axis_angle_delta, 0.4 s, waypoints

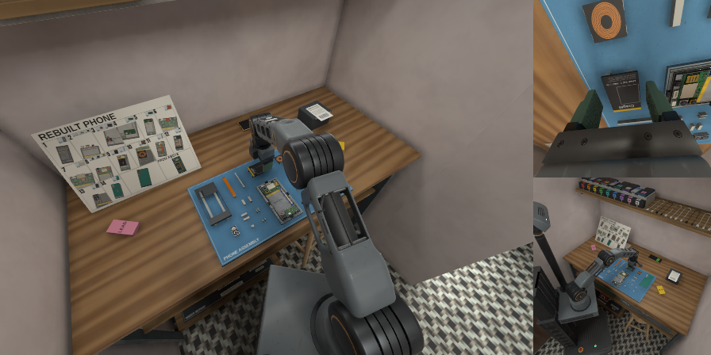R 572 291 53, 0 0 -100, -76 -65 0, 68. Base. Head 10 53. Camera 13 179 696, 60 10 -80, 17 -99 0

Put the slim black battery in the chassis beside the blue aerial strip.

position: 0.0 0.0 -2.0; rotation: 0.21 -0.21 -0.95 0.2
base: 0.0 0.0 0.0
